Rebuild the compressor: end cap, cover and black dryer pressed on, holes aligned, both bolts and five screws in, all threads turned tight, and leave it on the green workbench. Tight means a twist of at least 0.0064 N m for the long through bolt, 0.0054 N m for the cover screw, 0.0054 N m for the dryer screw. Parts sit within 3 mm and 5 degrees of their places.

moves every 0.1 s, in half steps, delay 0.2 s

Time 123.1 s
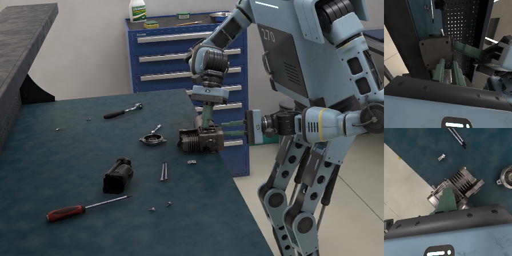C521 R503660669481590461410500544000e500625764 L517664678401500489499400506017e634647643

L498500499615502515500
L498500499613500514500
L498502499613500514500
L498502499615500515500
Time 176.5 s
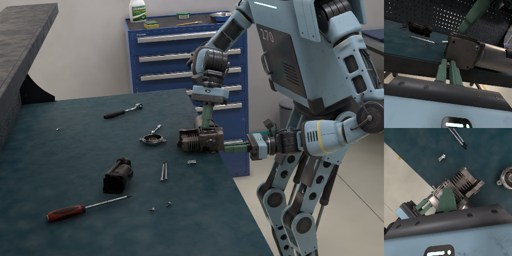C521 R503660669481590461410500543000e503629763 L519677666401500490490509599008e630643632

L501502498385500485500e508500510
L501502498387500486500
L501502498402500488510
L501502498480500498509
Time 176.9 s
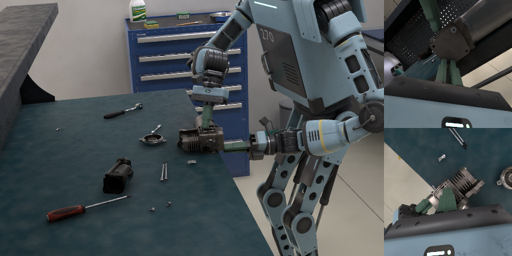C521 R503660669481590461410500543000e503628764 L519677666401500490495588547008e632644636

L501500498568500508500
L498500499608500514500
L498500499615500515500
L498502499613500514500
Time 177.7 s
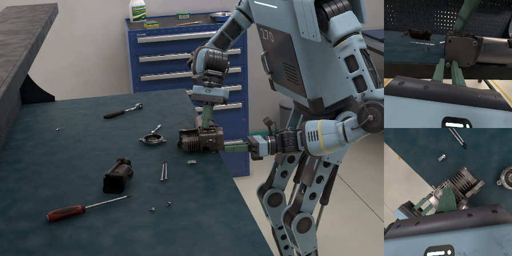C521 R503660669481590461410500543000e503629764 L519677666401500490490492599017e630643632

L498500499613500514500
L498500499615500515500
L498500499615500515500
L498502499613500514500
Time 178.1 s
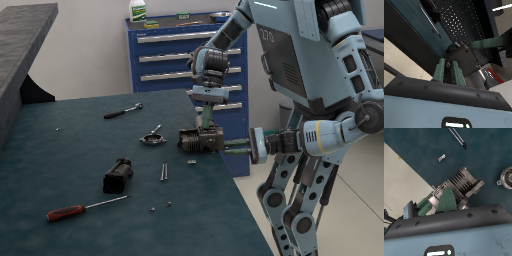C521 R503660669481590461410500543000e503629764 L519677666401500489494419558017e628643630

L498502499613500514500
L500502500615500515500
L501502498615500515500e490496489
L499500497615502515500
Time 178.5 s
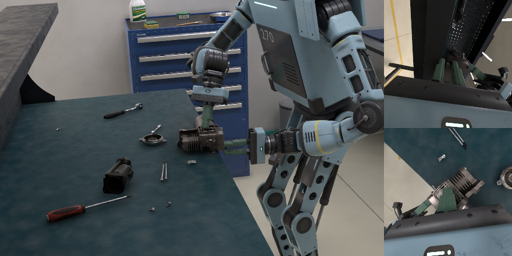C521 R503660669481590461410500543000e503629764 L519677666401500489503403475017e626642629

L497500498613502514500
L498502499613500514500
L498500499615500515500
L498502499615500515500
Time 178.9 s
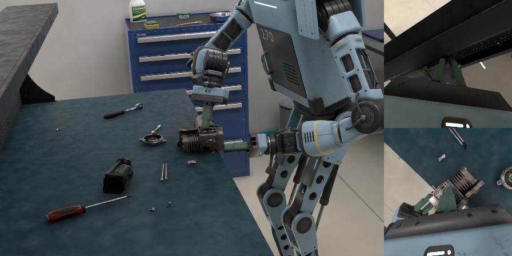C521 R503660669481590461410500543000e503629764 L519677666401500490509457410017e625642627

L498502499606500514500
L500500500565500508500
L500500500522502502500
hold
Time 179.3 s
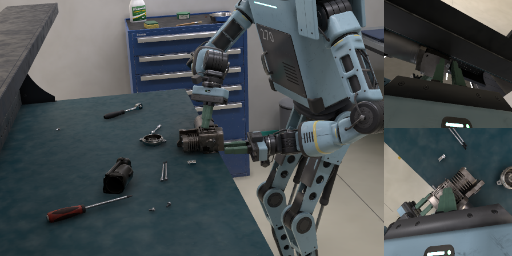C521 R503660669481590461410500543000e503629764 L519677666401499489510526404017e624642627

L498502499500500500500
L498502499491500499482
L498500499453500493500e497500498
L498500499409498488500
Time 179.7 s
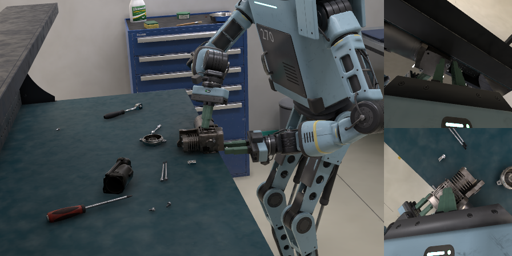C521 R503660669481590461410500543000e503629764 L519677666401499490510527404017e624641626

L498500499392498486500
L498500499387500486500
L498500499385500485500
L498500499385500485500
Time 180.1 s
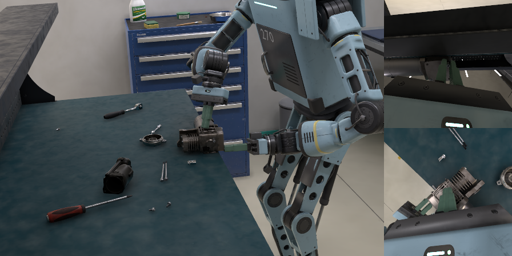C521 R503660669481590461410500543000e503629764 L519677666401500489510462408009e625642627

L498500499387498486500e502500504
L498500499387498486500
L498500499387500486500
L498500499387500486500
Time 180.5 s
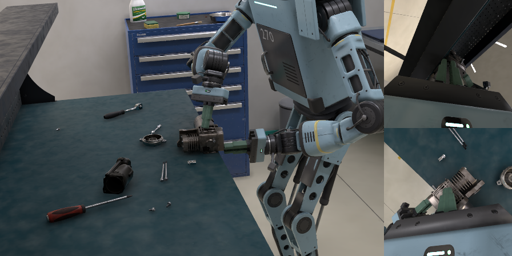C521 R503660669481590461410500543000e503628764 L519677666401500489502402481009e626642628

L498500499385500485500
L498500499385500485500
L498500499387500486500
L498500499387500486500
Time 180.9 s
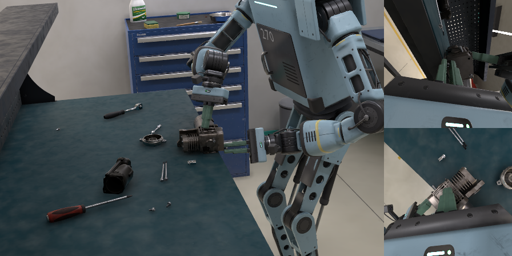C521 R503660669481590461410500543000e503628764 L519677666401500490493422563009e628642630

L498500499387500486500e504502505
L499500497387500486500
L499500497385500485500
L499500497385500485500
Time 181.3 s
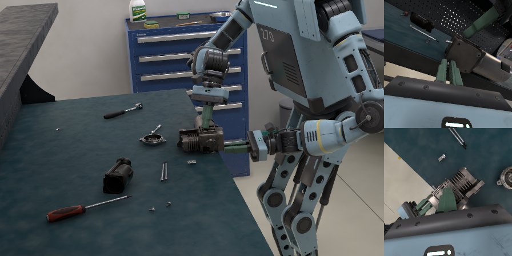C521 R503660669481590461410500543000e503629764 L519677666401500490490498599009e629643631

L499500497387500486500
L499500497387500486500
L499500497385500485500
L499500497401500487510
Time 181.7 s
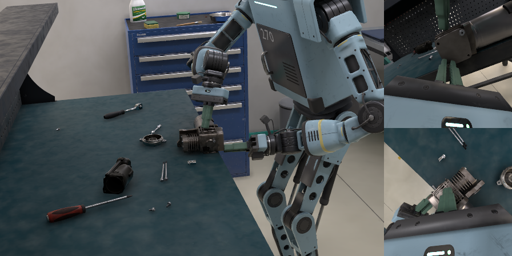C521 R503660669481590461410500543000e503629764 L519677666401500490493575566009e631644634

L499500497482500499509
L500504500569500509500
L500502500607500512500
L498500499613500514500e485496479
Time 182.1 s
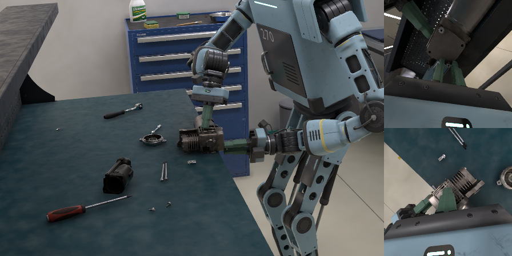C521 R503660669481590461410500543000e503628764 L519677666401500490494585553018e632644635

L498502499615500515500
L498502499615500515500
L498502499615500515500
L498500499613500514500
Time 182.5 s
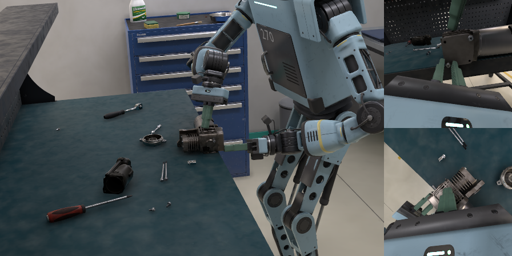C521 R503660669481590461410500543000e503629764 L519677666401500489490524596018e630643632

L498500499613500514500
L500502500615500515500
L499502497615500515500
L499500497613500514500e489496487
